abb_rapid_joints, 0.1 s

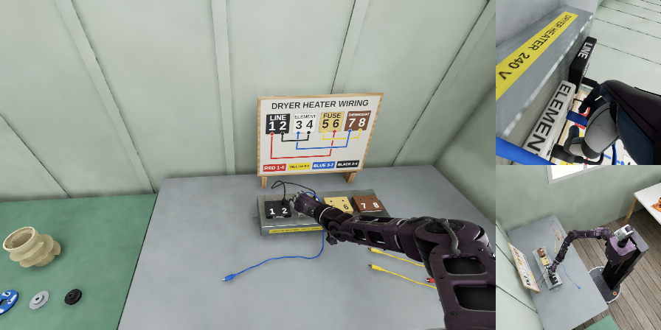R joints 63 41 -115 64 -88 -28 105, 627 -229 914, 87 -20 -44, 24 97 4, 12, tips 14 22 91, 14 57 91, 5 37 60, -8 34 54, -18 33 48. Torso joints 808. Base. Head -3 42. Camera 135 -7 1536, 74 -4 -67, -5 -100 0
MoveAbsJ [62.7,41.4,-114.7,64.2,-88.3,-27.7,105.4], vmax, fine, tool0;
g_MoveTo 12.5;
Set_thumb [14.0,22.1,90.6];
Set_index [14.3,57.1,91.2];
Set_middle [5.4,37.2,60.0];
Set_ring [-8.1,33.8,53.7];
Set_little [-18.0,32.6,47.7];
Set_torso [808.5];
Set_base [0.0,0.0,0.0];
Set_head [-3.1,42.1];

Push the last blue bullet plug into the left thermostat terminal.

MoveAbsJ [62.7,41.4,-114.7,64.1,-88.3,-27.8,105.5], vmax, fine, tool0;
g_MoveTo 12.2;
Set_thumb [13.7,21.8,90.6];
Set_index [14.3,57.0,91.3];
Set_middle [5.4,36.9,61.4];
Set_ring [-8.2,33.7,55.2];
Set_little [-17.2,32.6,50.1];
Set_base [0.0,0.1,0.0];
